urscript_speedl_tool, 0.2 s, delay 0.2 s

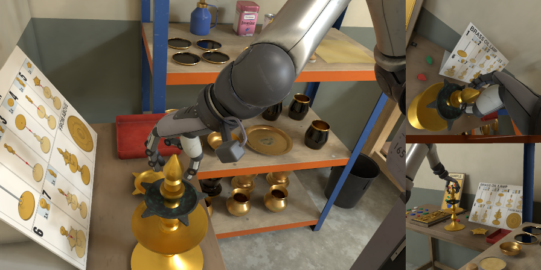R -10 331 355, 0 100 0, -92 0 38, 35, tips 13 15 104, 20 63 106, 5 63 105, -9 34 55. Base. Camera 578, 6 60 80, 99 -10 0

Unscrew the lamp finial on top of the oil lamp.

speedl(in_tool([0.000, 0.000, 0.002, -0.02, 0.01, 0.38]), a=5)
rq_move(174)
set_thumb([-0.002, 0.010, 0.003])
set_index([0.000, -0.015, 0.000])
set_middle([0.000, -0.012, 0.000])
set_ring([0.000, 0.000, 0.000])
set_base([0.000, 0.000, 0.00])
